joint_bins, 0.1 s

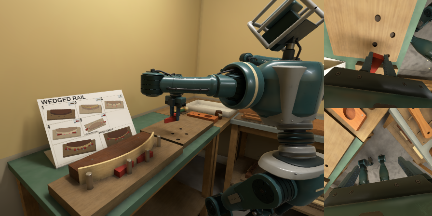R joints 106 42 -88 113 -74 97 -107, 391 -144 251, 0 0 -100, 0 -100 0, 110. L joints 95 77 -97 123 90 -87 -16, 363 328 131, 0 0 -100, -88 -48 0, 29. Torso joints 333. Base. Camera -487 716 437, 91 -33 -26, -34 -94 2

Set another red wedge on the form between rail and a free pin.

128 128 128 128 128 128 128 255 127 145 130 128 127 127 136 0 128 128 128 128
